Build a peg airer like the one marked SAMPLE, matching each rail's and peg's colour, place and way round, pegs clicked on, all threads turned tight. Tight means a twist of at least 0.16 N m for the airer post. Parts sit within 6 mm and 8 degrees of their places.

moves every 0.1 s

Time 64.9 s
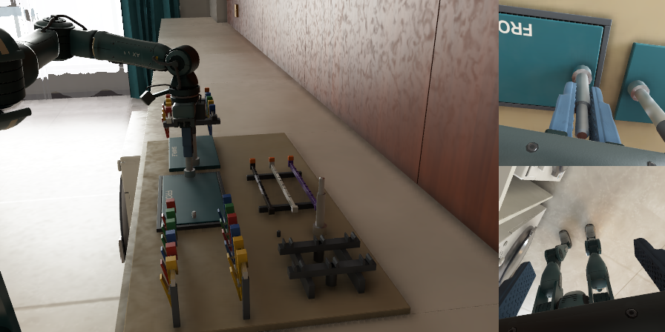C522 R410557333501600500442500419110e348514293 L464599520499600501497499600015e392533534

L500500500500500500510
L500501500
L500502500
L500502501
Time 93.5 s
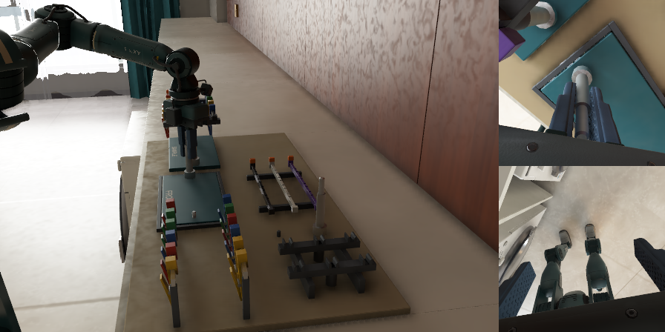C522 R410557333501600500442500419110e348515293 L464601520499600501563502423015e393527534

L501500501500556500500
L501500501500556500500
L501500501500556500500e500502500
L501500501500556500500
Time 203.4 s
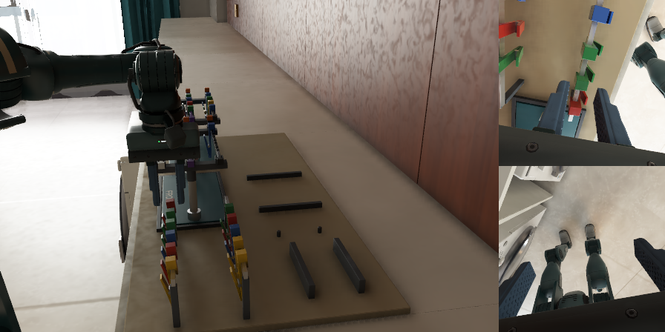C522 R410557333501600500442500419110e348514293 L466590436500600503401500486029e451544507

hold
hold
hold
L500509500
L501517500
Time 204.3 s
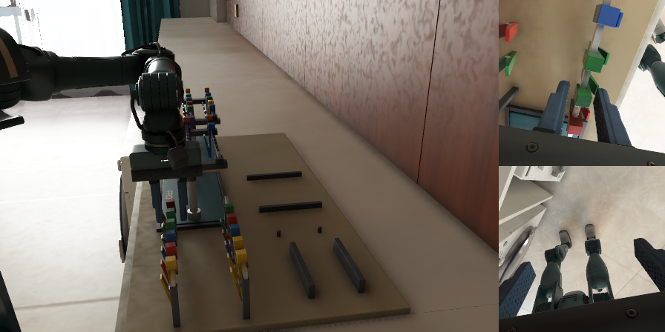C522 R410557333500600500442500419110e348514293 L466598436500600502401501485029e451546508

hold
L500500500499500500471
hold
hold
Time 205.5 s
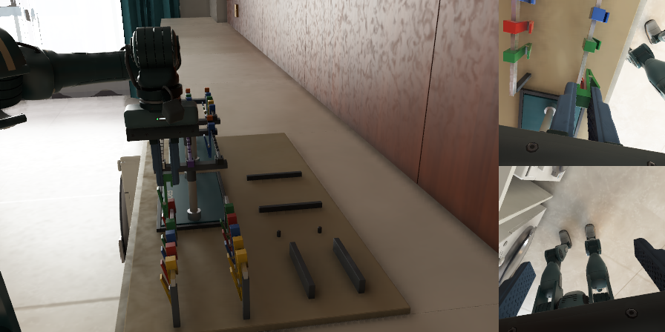C522 R410557333500600500442500419110e348514293 L466578437501600500401501486014e451543507

L499459530496500500500
L498467541495500500500
L498473547495500500500
L498479550495500499500
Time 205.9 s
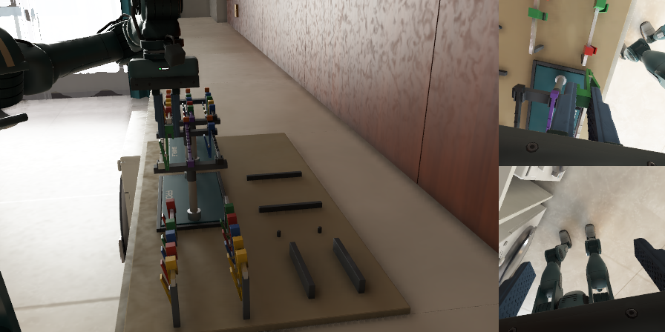C522 R410557333500600500442500419110e348514293 L466566452501600494401500485014e436534521

L499484552495500499500e441484530
L499491554496500499500
L499496555497500500500
L498499556498501500500
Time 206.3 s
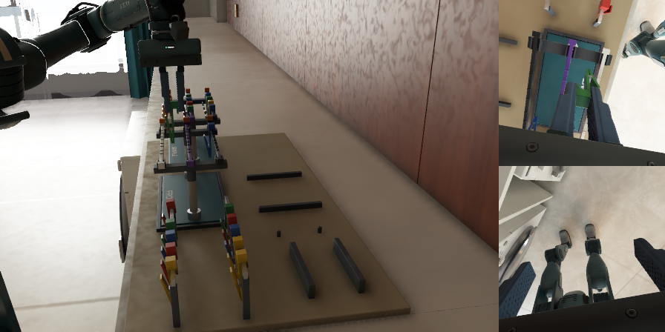C522 R410557333500600500442500419110e347514293 L465561475502599487401500485014e411528532

L498499557
L498499556
L499501554e471492501
L499511546505500500500e480490499
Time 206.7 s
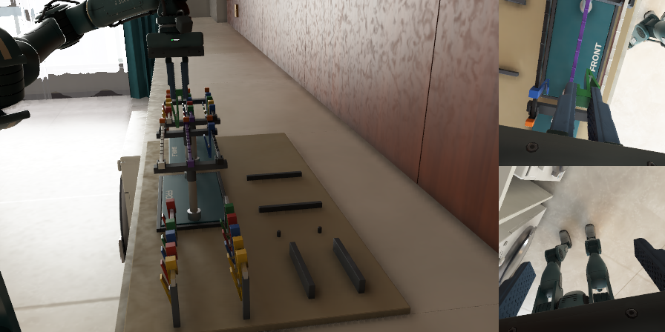C522 R410557333501600500442500419110e347514293 L464561502501599487401500486014e396526533

L499522536510500501500
L500533522511500502500
L501539510510500501500
L501532504506500500500
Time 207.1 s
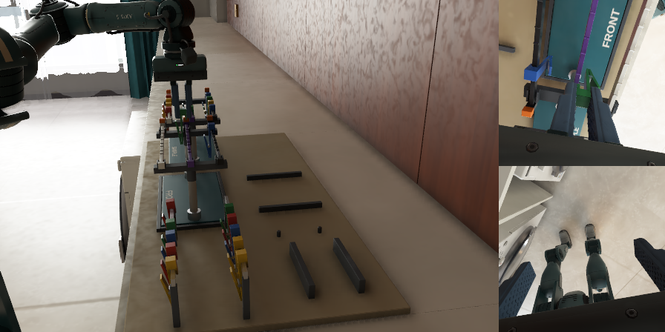C522 R410557333500600500442500419110e347514293 L464576511499600501401500486014e393524533

L500519501502500500500
L500508500
hold
L500500500
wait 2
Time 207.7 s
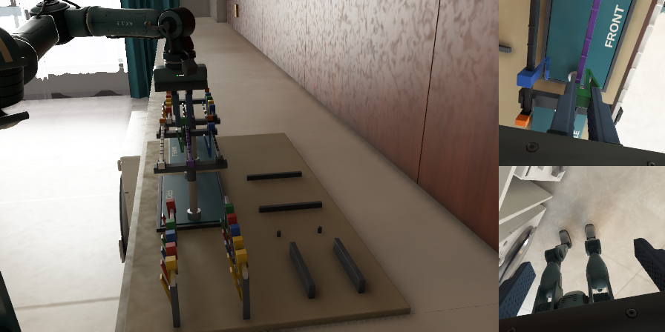C522 R410557333500600500442500419110e348514293 L464579511499600502401500486014e393524533

L503500501
L505501501501500500500
L504505501
L502509500
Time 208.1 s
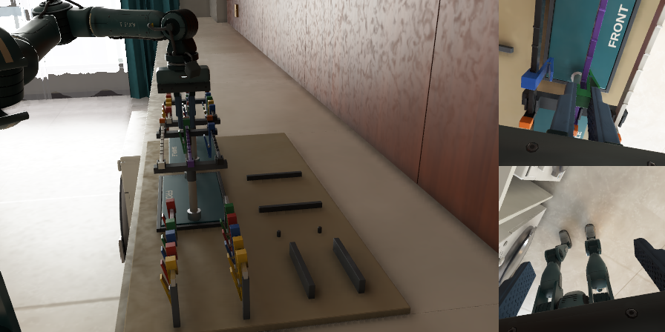C522 R410557333500600500442500419110e348514293 L465580511499600502401500486014e394524533

L500511500
L500511500
L500511500
L500512500
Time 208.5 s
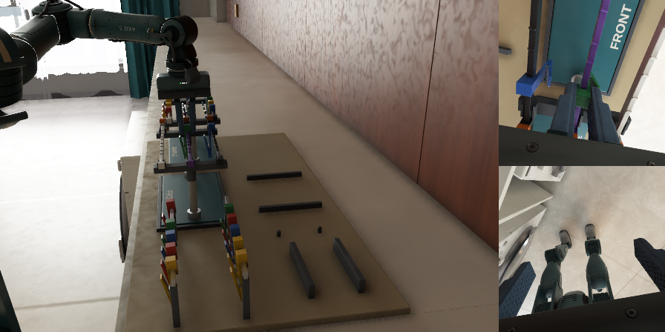C522 R409557333501600500442501419110e348514293 L465583511500600503401501486014e394524533

L500513500
L500511500e500505501
L500508500500500501500
L500504500
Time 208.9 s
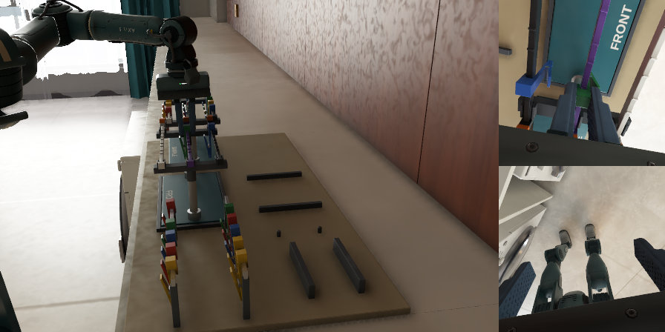C522 R410557333501600500442500419110e348514293 L465583511501600502401501486014e394525533

L499501500
L499499500
hold
hold
hold
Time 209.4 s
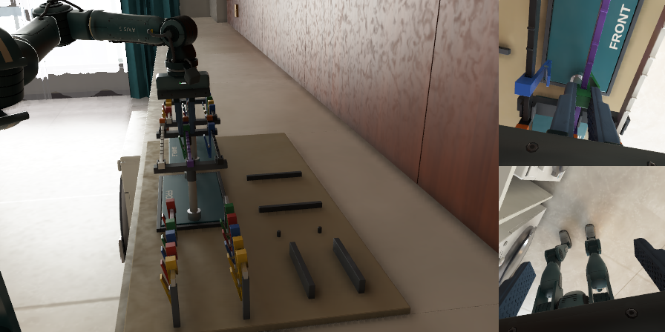C522 R410557333501600500442500419110e348514293 L465583511500600503401500486014e394525533

L500500500500500500515
hold
hold
hold
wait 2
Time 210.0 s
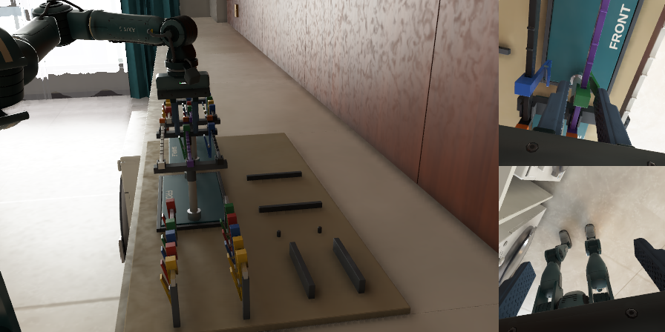C522 R410557333501600500442500419110e348514293 L465583511500600503401500486029e394525533

L500489499
L500478497
L499476488
L500480477
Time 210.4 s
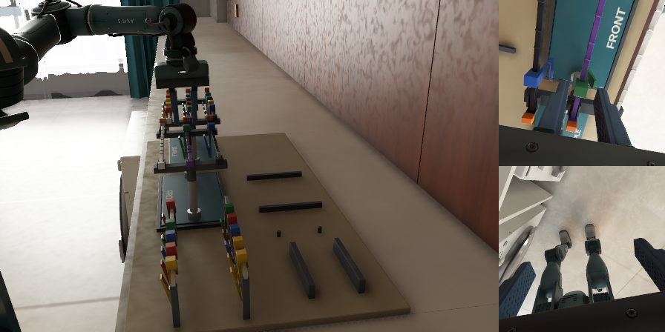C522 R410557333501600500442500419110e348514293 L465576509500600503401500486029e394523533

L500490463
L500500453e523503499
L500504448e530506498
L500505448e534506496
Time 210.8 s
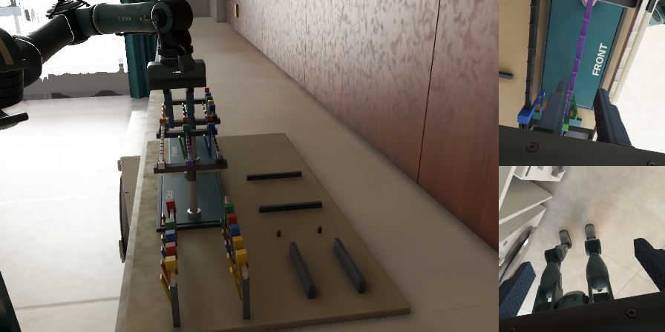C522 R410557333500600500442500419110e348514293 L465574490500600503401501486029e404524532

L500505447e540509493
L500505447
L500506448
L500507448
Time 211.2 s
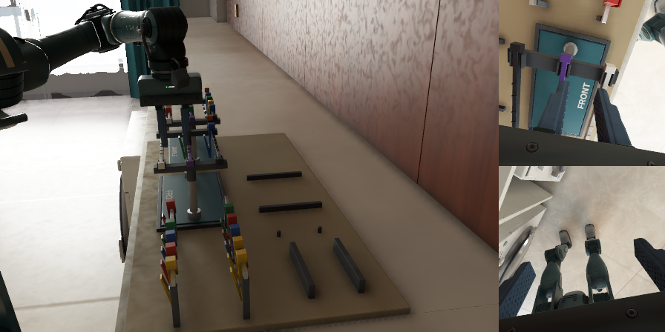C522 R410557333500600500442500419110e348514293 L465576467500600503401501486029e423529528

L500509450499500501500
L500513453
L500520464
L500525477500499500500
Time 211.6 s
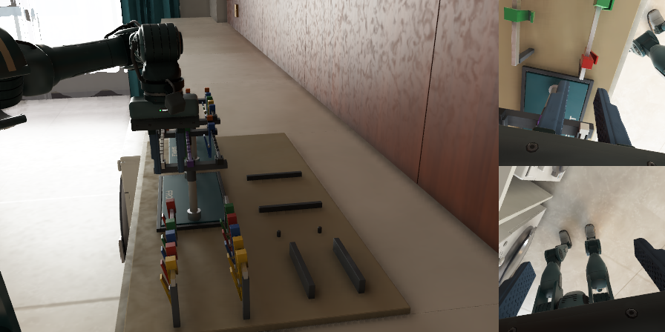C522 R410557333500600500442500419110e348514293 L465582448500600502401500486029e441537517

L500522490
L500515497
L500508499
hold
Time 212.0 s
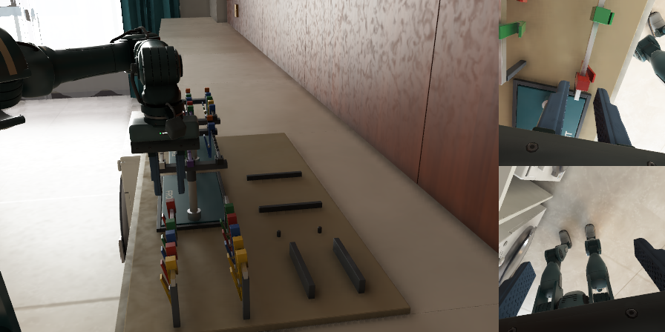C522 R410557333501600500442500419110e348514293 L465589445500600502401500485029e444539516

hold
hold
L500506500
L500512500
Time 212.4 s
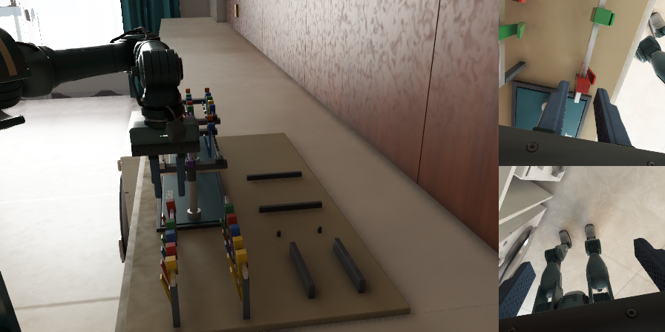C522 R410557333501600500442500419110e348514293 L465591445500600502401500486029e443539516

L500516501
L500516500
L500513500
L500508500
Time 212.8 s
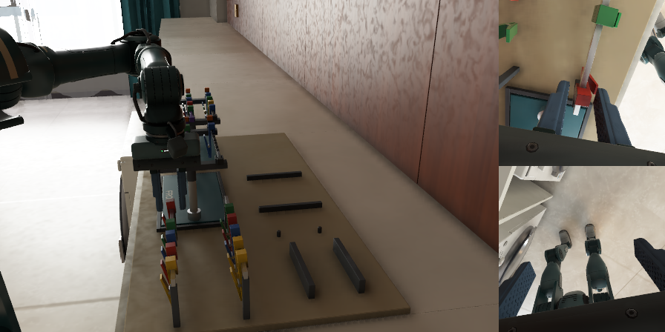C522 R410557333500600500442500419110e348514293 L465597445500600502401500486029e443539516

L500504500
hold
hold
L500500500500500500471
hold
